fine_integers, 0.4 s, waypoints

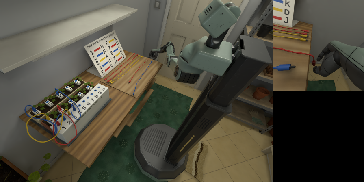R 499 -622 775, 17 30 -94, 93 -36 6, 14, tips 19 33 149, 21 79 150, 8 52 89, -14 48 80. Base. Camera 88 675 1613, 27 -64 -72, -88 -47 9
49899,-62216,77542,-24280,-16850,-4702,1385,1927,3291,14873,2053,7935,15013,834,5238,8913,-1363,4845,7989,0,0,0

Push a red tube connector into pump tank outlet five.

50397,-60850,77235,-24272,-16853,-4696,1138,1927,3491,14873,2053,7835,15013,829,5178,8910,-1263,4845,7989,-8,0,-2
